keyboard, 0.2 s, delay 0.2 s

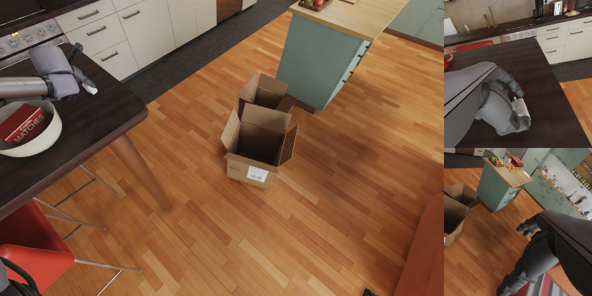R 575 216 132, 0 100 0, 49 0 87, 96, tips 15 -12 123, 26 105 124, 5 106 125, -16 106 122, -40 102 103. L -501 506 607, 18 92 35, 89 0 -46, 23, tips 15 -19 124, 23 -70 126, 5 -44 67, -12 -41 59, -27 -39 54. Base. Camera 550, 0 84 54, 100 0 0

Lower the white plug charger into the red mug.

L> a3 r4 w1 k3 e6 j3 z2 thumb -1 0 0 middle 0 0 2 ring 0 0 3 little 0 0 2
